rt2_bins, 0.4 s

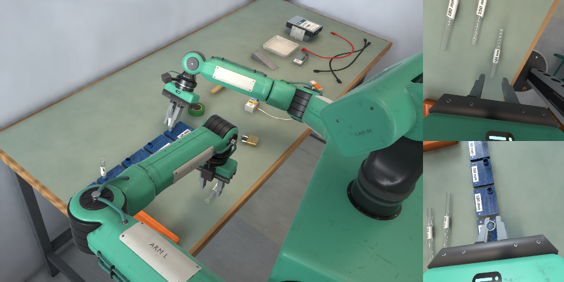R 630 -389 56, 9 49 -87, 98 -18 0, 13. L 390 -211 55, 0 0 -100, -100 2 0, 40. Camera 143 459 900, 27 -68 -68, -89 -45 10

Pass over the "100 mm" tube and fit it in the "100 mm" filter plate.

0 128 128 134 128 128 128 255 129 129 108 128 128 128 163
